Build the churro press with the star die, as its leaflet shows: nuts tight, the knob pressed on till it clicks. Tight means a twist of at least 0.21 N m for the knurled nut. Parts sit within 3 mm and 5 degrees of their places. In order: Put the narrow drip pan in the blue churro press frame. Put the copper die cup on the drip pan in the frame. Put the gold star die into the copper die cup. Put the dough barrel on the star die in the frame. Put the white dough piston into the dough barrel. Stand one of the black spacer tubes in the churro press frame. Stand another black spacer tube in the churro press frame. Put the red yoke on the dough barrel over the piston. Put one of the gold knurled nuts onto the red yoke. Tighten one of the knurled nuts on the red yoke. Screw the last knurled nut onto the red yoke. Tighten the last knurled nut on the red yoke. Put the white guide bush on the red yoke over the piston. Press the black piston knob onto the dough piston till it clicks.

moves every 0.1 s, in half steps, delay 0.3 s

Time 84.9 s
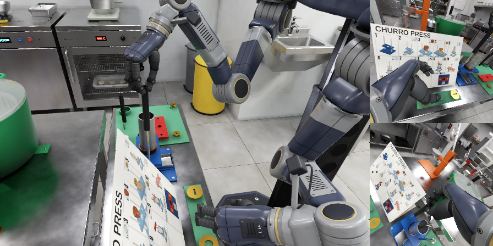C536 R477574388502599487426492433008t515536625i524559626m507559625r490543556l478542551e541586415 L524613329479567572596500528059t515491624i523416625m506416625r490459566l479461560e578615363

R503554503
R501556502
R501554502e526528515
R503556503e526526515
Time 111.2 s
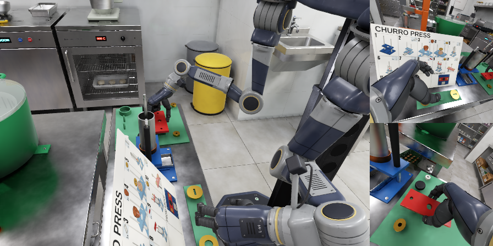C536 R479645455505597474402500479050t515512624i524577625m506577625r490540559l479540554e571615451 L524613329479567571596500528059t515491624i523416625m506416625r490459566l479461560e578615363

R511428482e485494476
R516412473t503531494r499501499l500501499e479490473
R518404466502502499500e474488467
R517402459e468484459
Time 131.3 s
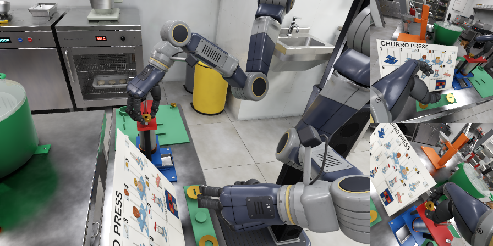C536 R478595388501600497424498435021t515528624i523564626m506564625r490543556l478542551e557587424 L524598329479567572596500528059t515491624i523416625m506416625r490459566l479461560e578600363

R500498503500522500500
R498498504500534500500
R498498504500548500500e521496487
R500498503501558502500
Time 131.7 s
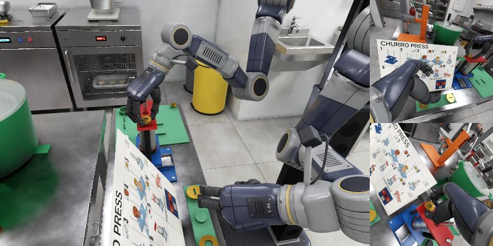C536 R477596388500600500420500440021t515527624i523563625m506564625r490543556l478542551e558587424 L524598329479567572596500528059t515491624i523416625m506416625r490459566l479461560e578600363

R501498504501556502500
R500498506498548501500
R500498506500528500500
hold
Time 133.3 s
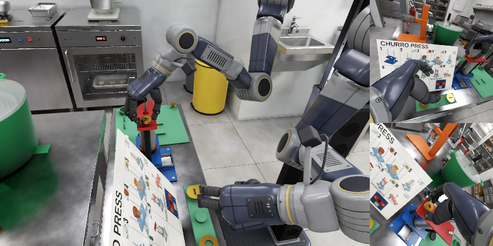C536 R477596388500600501419501442034t515521625i523570625m506570625r490542558l478541552e557586424 L524598329479567572596500528059t515491624i523416625m506416625r490459566l479461560e578600363

R503498503500414500500r500500502l500500502
R503498503499430498500r500500502e448468497
R503498500499450498500r500500502
R505500490500472500500r500500502l501500501
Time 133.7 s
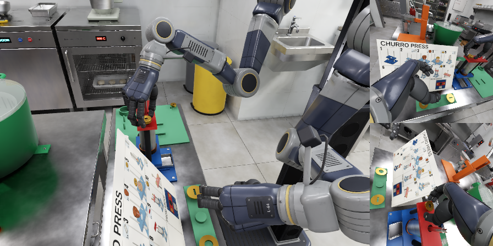C536 R477596388499600501473500404037t515520624i523572625m506573625r490541563l478540557e544582425 L524598329479567572596500528059t515491624i523416625m506416625r490459566l479461560e578600363

R505502485
R513500484l501499501
R519500489
R521500487t501505499
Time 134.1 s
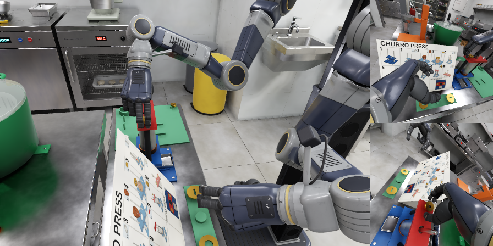C536 R477597386500600500505500400037t515520625i523572625m506573625r490541566l479540559e540578424 L524598329479567572596500528059t515491624i523416625m506416625r490459566l479461560e578600363

R517498480t501507499
R510498475t502509499
R502498475t501512499
R490498477t498513499
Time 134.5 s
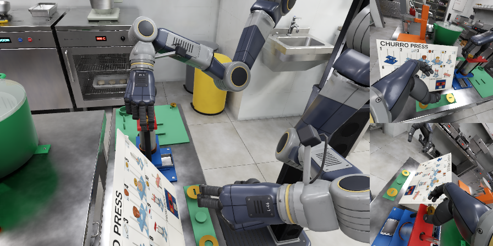C536 R480597384500600500505500400043t514514625i523572625m506573625r490540566l479539560e542579423 L524598329479567571596500528059t515491624i523416625m506416625r490459566l479461560e578600363

R483498480t495512499
R477500491t493509499
R473500499t491504499
R475500511t492499499
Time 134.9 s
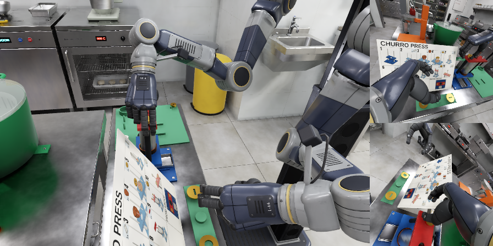C536 R481597378500600500505500400036t522522624i523572625m506573625r490540566l479539560e541577422 L524598329479567572596500528059t515491624i523416625m506416625r490459566l479461560e578600363

R480500520t494495500
R488500523t497493501 L503498503
R495500525t499490502
R505500525t501490502
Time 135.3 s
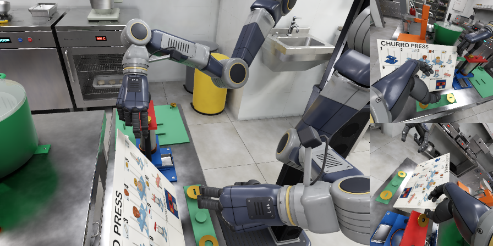C536 R476597378500600500505500400027t514530623i523572625m506573625r490540566l479539560e538575422 L524598328479567572596500528059t515491624i523416625m506416625r490459566l479461560e578600363

R512498524t503492501
R520500520t505492501
R524500513t507495501
R527498504t508497501
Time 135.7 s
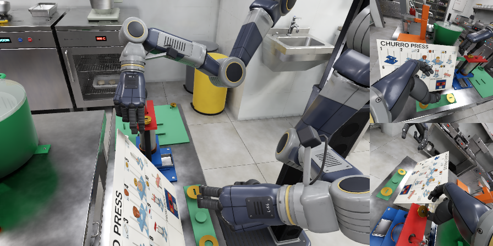C536 R474597383500600500505500400034t509523624i523572625m506573625r490540566l479539560e538576424 L524598329479567572596500528059t515491624i523416625m506416625r490459566l479461560e578600363

R527498495t507501500
R521500487t504503500
R514500483t503505499
R506498479t501506499
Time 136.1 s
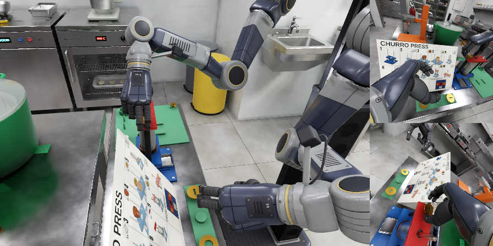C536 R479597385500600500505500400043t515515625i523572625m506573625r490540566l479539560e541579424 L524598329479567572596500528059t515491624i523416625m506416625r490459566l479461560e578600363

R500498479t499508499
R493498480t497509499e494486487
R483498483t495510499
R475498490t492508499
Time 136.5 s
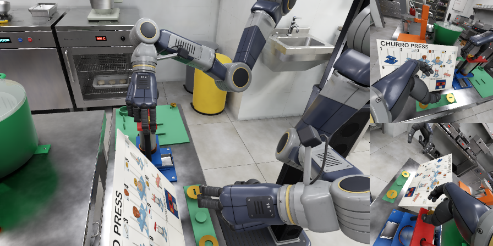C536 R481597381500600500504500400043t520514625i523572625m506573625r490540566l479539560e542579424 L524598329479567572596500528059t515491624i523416625m506416625r490459566l479461560e578600363

R472500501t491505500
R474502512t489500500
R477502519t491496501
R485500526t493492501
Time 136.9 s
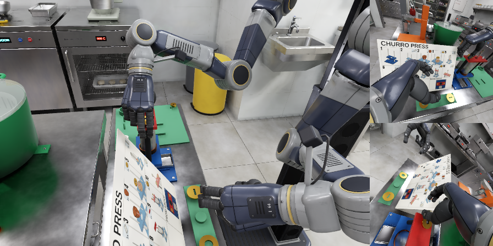C536 R478597377500600500504500400030t521527623i523572625m506573625r490540566l479539560e539576421 L524598328479567572596500528059t515491624i523416625m506416625r490459566l479461560e578600363

R493500529t496490502
R503500529t499489502
R512498524t502492501
R518498518t504494501
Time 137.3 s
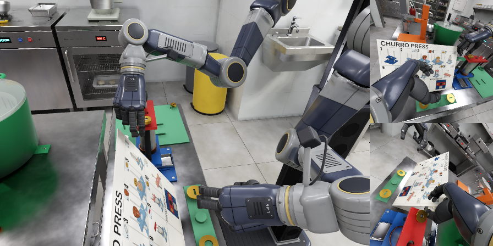C536 R474597380500600500504500400030t510528623i523572625m506573625r490540566l479539560e537575423 L524598329479567572596500528059t515491624i523416625m506416625r490459566l479461560e578600363

R523500512t505497500
R524500503t505499500
R523500496t506502500
R519498489t505504500
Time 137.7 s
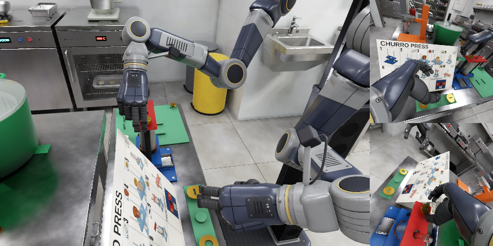C536 R476597384500600500504500400041t510517625i523572625m506573625r490540566l479539560e539578424 L524598329479567572596500528059t515491624i523416625m506416625r490459566l479461560e578600363

R517498483t505507500
R509498477t504509499
R500498476t502510499
R492498478t499512499
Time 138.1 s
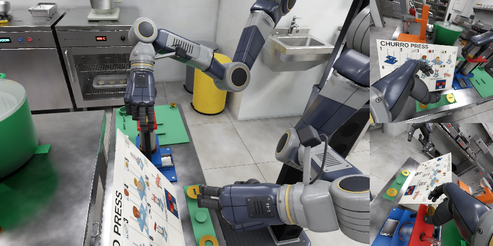C536 R480597383500600500504500400045t515513625i523572625m506573625r490540566l479539560e542579424 L524598329479567571596500528059t515491624i523416625m506416625r490459566l479461560e578600363

R483498483t496511499
R475498490t493509499
R472500501t491504499
R472500511t491499499
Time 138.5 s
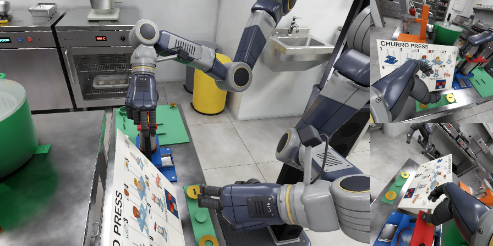C536 R481597378500600500504500400037t523520625i523572625m506573625r490540566l479539560e541578422 L524598329479567571596500528059t515491624i523416625m506416625r490459566l479461560e578600363

R477500519t492495500
R485500526t494492501
R493500529t496490502
R502500527t499488502e501502502
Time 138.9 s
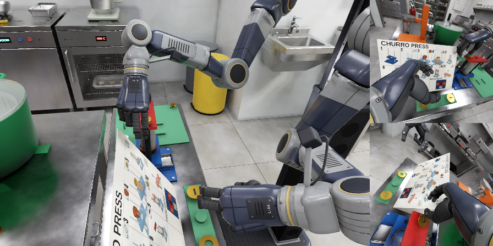C536 R475597378500600500505500400026t516531622i523572625m506573625r490540566l479539560e537575423 L524598328479567572596500528059t515491624i523416625m506416625r490459566l479461560e578600363

R509500526t502488502
R518500521t504490501
R521500516t506493501
R515500508t506497501
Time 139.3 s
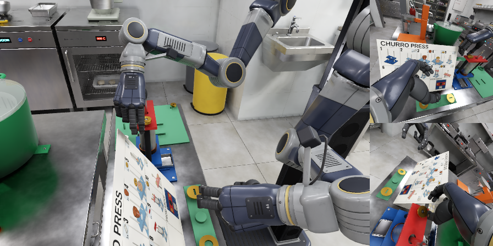C536 R474597382500600500505500400034t509524623i523572625m506573625r490540566l479539560e538576423 L524598329479567572596500528059t515491624i523416625m506416625r490459566l479461560e578600363

Rt505500500
R501500502t504503500
Rt502504500
R501498502t501505500
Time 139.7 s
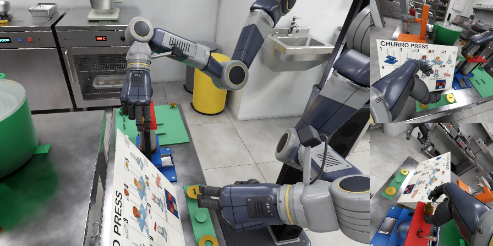C536 R477597385500600500505500400043t514514625i523572625m506573625r490540566l479539560e540578424 L524598329479567572596500528059t515491624i523416625m506416625r490459566l479461560e578600363

Rt500506500
R503498500t500507500
R502498499
Rt500508499
hold
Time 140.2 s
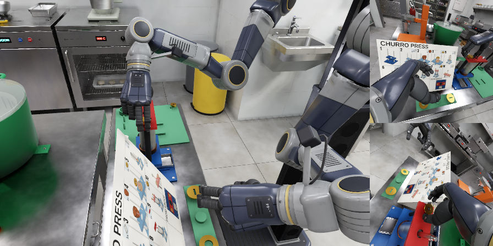C536 R477597385500600500504500400041t516516625i523572625m506573625r490540566l479539560e540578424 L524598329479567571596500528059t515491624i523416625m506416625r490459566l479461560e578600363

Rt499509498
Rt499510498
R507498496
R518498493t499511499
R522496486
R520496480t501512498
R515498474t502515498
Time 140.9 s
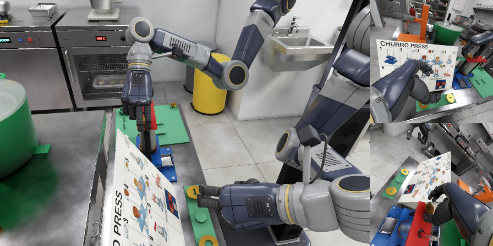C536 R478598385500600500504500400040t513517624i523572625m506573625r490540566l479539560e541579424 L524598329479567571596500528059t515491624i523416625m506416625r490459566l479461560e578600363

R507498471t501517498
R495498470t498517497
R485498476t496512498
R478498487t494505499
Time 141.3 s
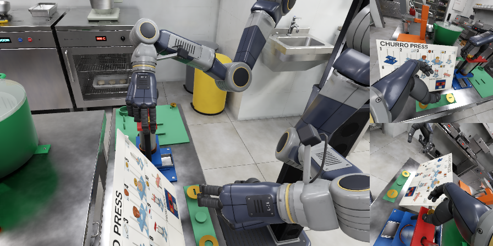C536 R481597381500600500504500400036t519521624i523572625m506573625r490540566l479539560e542579423 L524597329479567571596500528059t515491624i523416625m506416625r490459566l479461560e578600363

R480500498t499493501
R482498507t500489502
R485498513
R486498520t500490501
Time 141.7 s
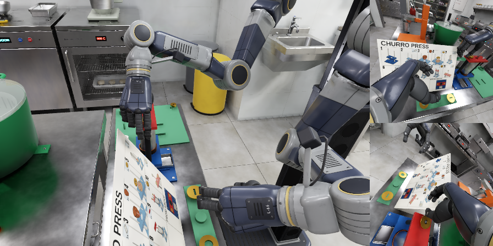C536 R477597377500600500505500400026t514531623i523572625m506573625r490540566l479539560e539576422 L524598328479567572596500528059t515491624i523416625m506416625r490459566l479461560e578600363

R488500526t499488502
R498502531t500486502
R509502532t501486502
R516500525t503488501
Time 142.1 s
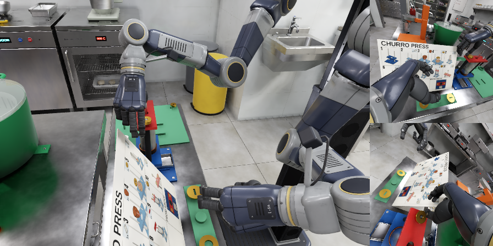C536 R474597379500600500505500400029t514528623i523572625m506573625r490540566l479539560e537575423 L524598328479567572596500528059t515491624i523416625m506416625r490459566l479461560e578600363

R524500516
R526500506t504498500
R526498499t501504500
R520500493t501507500
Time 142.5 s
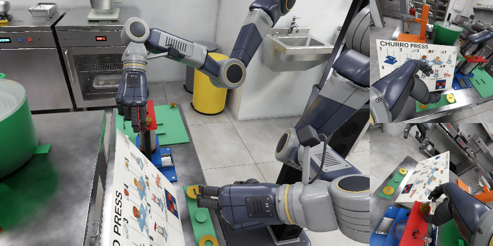C536 R476597384500600500504500400044t515514625i523572625m506573625r490540566l479539560e539578424 L524598329479567571596500528059t515491624i523416625m506416625r490459566l479461560e578600363

R515500487t500508499
R513500481t500510499
R506498476t500512499e504490486
R496498474t499513499
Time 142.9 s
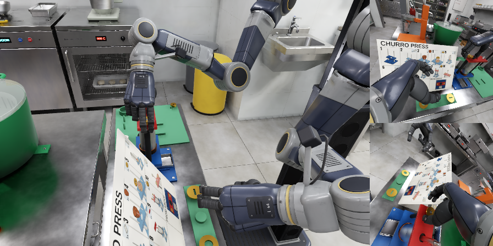C536 R480597383500600500504500400045t515512625i523572625m506573625r490540566l479539560e542579424 L524598329479567572596500528059t515491624i523416625m506416625r490459566l479461560e578600363

R486498475t496515498
R479500484t494512498
R472500495t490509498
R474498506t492502499
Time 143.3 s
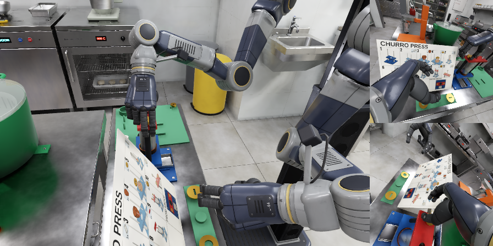C536 R481597378500600501504501400037t522520624i523572625m506573625r490540566l479539560e542577422 L524598329479567572596500528059t515491624i523416625m506416625r490459566l479461560e578599363

R479498515t495497501
R487498519t500493502
R493498522t502491502
R501498523t503492501
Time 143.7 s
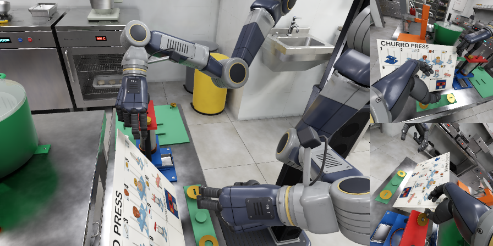C536 R475598378500600500504500400028t512530622i523572625m506573625r490540566l479539560e538575422 L524598329479567572596500528059t515491624i523416625m506416625r490459566l479461560e578599363

R508500525t503491501
R515500524t504491501
R523500520t506492501
R528500511t507495501
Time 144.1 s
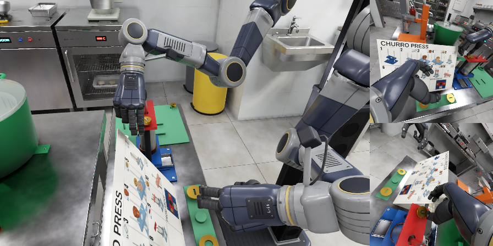C536 R474597382500600500505500400034t511524624i523572625m506573625r490540566l479539560e537576423 L524598328479567572596500528059t515491624i523416625m506416625r490459566l479461560e578600363

R528500499t507499501
R525500489t505502500
R518498484t503504500
R512500480t501507499
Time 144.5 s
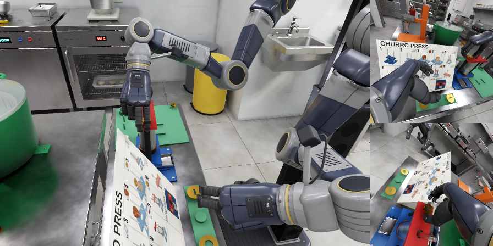C536 R478598384500600500505500400043t516514625i523572625m506573625r490540566l479539560e541579424 L524598329479567571596500528059t515491624i523416625m506416625r490459566l479461560e578600363

R503500479t499508499
R496498480t497509499
R486498480t495510499
R480498486t493510499
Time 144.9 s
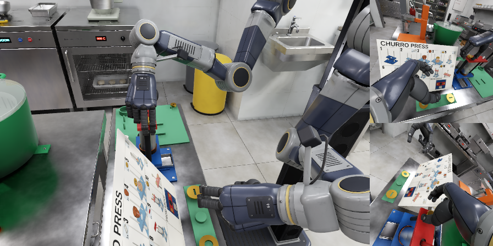C536 R481598381500600500504500400043t521514625i523572625m506573625r490540566l479539560e542579423 L524598329479567572596500528059t515491624i523416625m506416625r490459566l479461560e578599363

R474500494
R471502506t490502500
R475500516t491498500
R483500523t492495501
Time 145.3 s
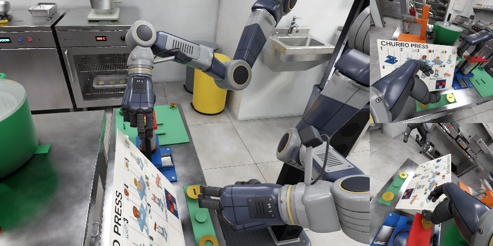C536 R478598376500600500504500400030t520527623i523572625m506573625r490540566l479539560e540576422 L524598328479567572596500528059t515491624i523416625m506416625r490459566l479461560e578599363

R491500526t495493501
R501498526t499493501
R508498525t501494501
R514500522t503495501
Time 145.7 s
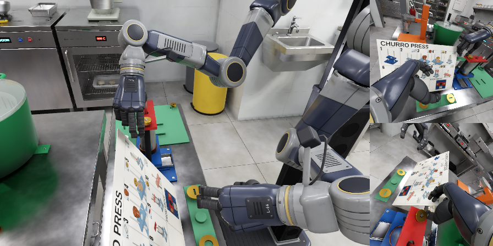C536 R474598380500600500504500400032t510526624i523572625m506573625r490540566l479539560e537575423 L524598329479567572596500528059t515491624i523416625m506416625r490459566l479461560e578600363

R520500517t504496500e511510498
R519498510t506497500
Rt507499500
Rt508501500
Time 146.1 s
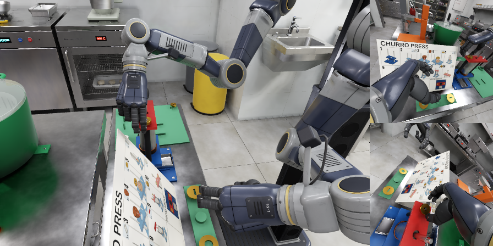C536 R476598384500600500504500400038t509519624i523572625m506573625r490540566l479539560e539577424 L524598329479567572596500528059t515491624i523416625m506416625r490459566l479461560e578600363

Rt507503500
Rt506504500
Rt505505500
Rt505506500
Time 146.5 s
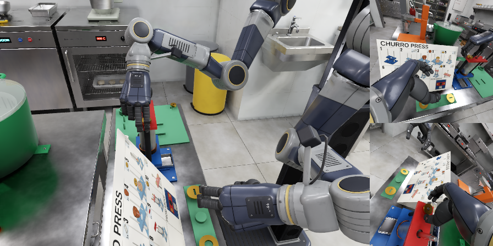C536 R477598385500600500504500400041t513516624i523572625m506573625r490540566l479539560e540578424 L524598329479567572596500528059t515491624i523416625m506416625r490459566l479461560e578600363

Rt504507500
Rt503508500
hold
Rt502508499
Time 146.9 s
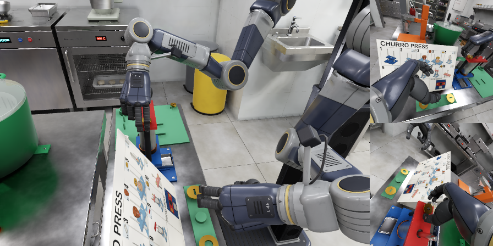C536 R477598385500600500504500400041t516517625i523572625m506573625r490540566l479539560e540578424 L524598329479567571596500528059t515491624i523416625m506416625r490459566l479461560e578600363

R509500495t502509499
R518500493
R522498489t502510499
R520498483
R515500477t502511498
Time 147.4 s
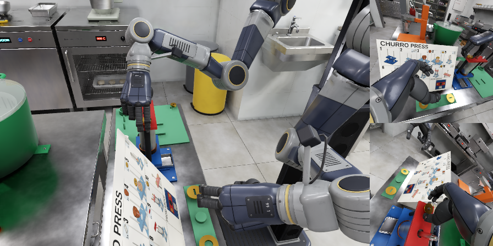C536 R478598385500600500504500400040t515517625i523572625m506573625r490540566l479539560e540579424 L524598329479567571596500528059t515491624i523416625m506416625r490459566l479461560e578600363

R508500475t500512498
R499498477t497512498
R492498478
R486498483t494505499
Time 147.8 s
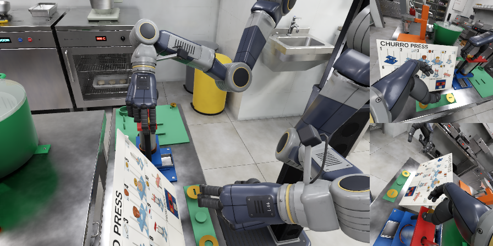C536 R481598382500600500504500400036t521521624i523572625m506573625r490540566l479539560e543579423 L524598329479567571596500528059t515491624i523416625m506416625r490459566l479461560e578600363

R481498490t493501499
R480500496t494497500
R481498503t496494501
R482498510t496492501
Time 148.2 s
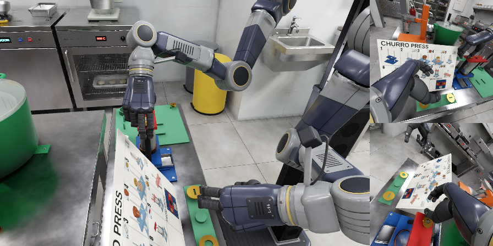C536 R479598377500600500505500400027t517531623i523572625m506573625r490540566l479539560e541577422 L524598328479567572596500528059t515491624i523416625m506416625r490459566l479461560e578600363

R486500515t498492501
R487500506t499491501
R485500492t500490502
R483498496t502494501
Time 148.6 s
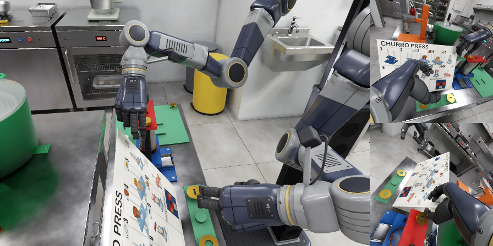C536 R475598378500600500505500400029t513528623i523572625m506573625r490540566l479539560e538575422 L524598329479567572596500528059t515491624i523416625m506416625r490459566l479461560e578600363

R484498521t502498501
R493500541t502500500
R509500548t502502500
R525498542
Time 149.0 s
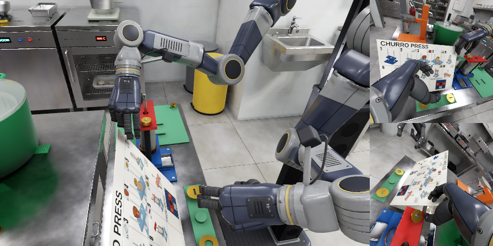C536 R470598379500600500504500400039t513519625i523572625m506573625r490540566l479539560e534573423 L524598329479567572596500528059t515491624i523416625m506416625r490459566l479461560e578600363

R540496529
R537496516500492500500t503499500
R518498506500476500500t501500500e492490497
R504500502502452499500t499500500
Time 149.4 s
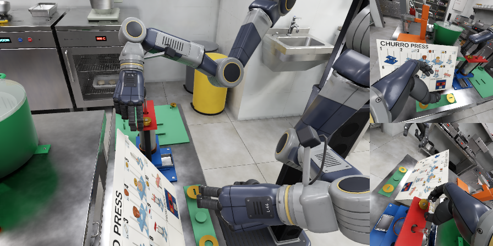C536 R473598387500600500504500400036t514521624i523572625m506573625r490540566l479539560e536576425 L524598329479567572596500528059t515491624i523416625m506416625r490459566l479461560e578600363

R500500500502424499500t499500500
R500498503499418498500
R502498506499436498500
R504498505500460500500
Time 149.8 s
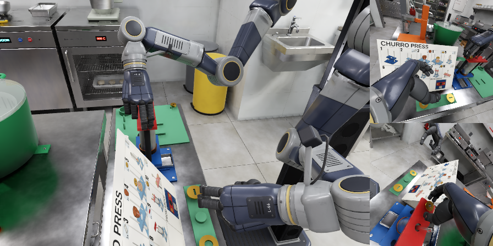C536 R477598387500600501540501408037t515521624i523572625m506573625r490540566l479539560e532573426 L524598329479567572596500528059t515491624i523416625m506416625r490459566l479461560e578600363

hold
hold
hold
hold
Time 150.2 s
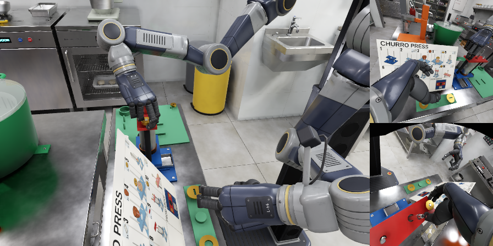C536 R477598388500600500568500426037t515521624i523572625m506573625r490540566l479539560e525566427 L524598329479567572596500528059t515491624i523416625m506416625r490459566l479461560e578600363

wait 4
R503498503t500505500i500495500m500496500
hold
Rt500505500i500495500m500496500
R501498502500502500500t500504500i500495500m500495500
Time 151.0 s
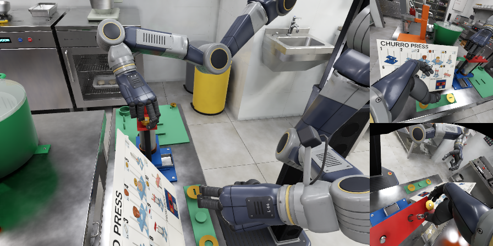C536 R477598388500600500567500426035t515521624i523572625m506572625r490540566l479539560e525566427 L524598329479567572596500528059t515491624i523416625m506416625r490459566l479461560e578600363

Rt500504500i500495500
R503498503500502500500t500504500i501500500m500495500
R501498504500508500500t500499500i500501500m500495500
R501498504500516500500t500502499i500497499m500499500
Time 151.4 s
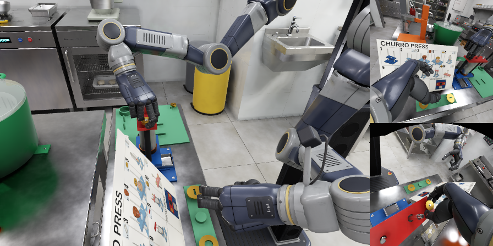C536 R477597387500600500567500426024t515527625i524567626m506566625r490540566l479539560e525566427 L524598329479567572596500528059t515491624i523416625m506416625r490459566l479461560e578600363

R503498503498530501500t501509497i499492498m500497498r500500499l500500499
R501500502498550501500t501516496i499490498m500493497r500500497l500500497
R501500502500576500500t502519495i498489497m499491496l501500497e553544489
R501498502500596500500t503518495r500500497
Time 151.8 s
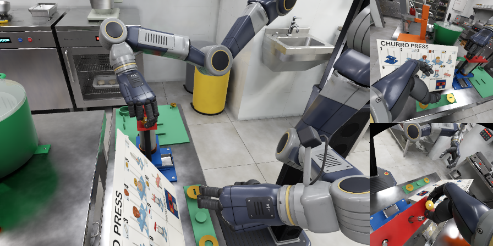C536 R477597388500600500556500417023t515528624i524566626m506566626r490540566l479539559e528569427 L524598329479567572596500528059t515491624i523416625m506416625r490459566l479461560e578600363

R500498500500604500500t504519495r500500497l501501497
R500498500501606502500t504520494i498489497m500492497
R500498500500606503500t505520494r500500497e579538493
R497498500498608501500i498490497r500500497l500500498
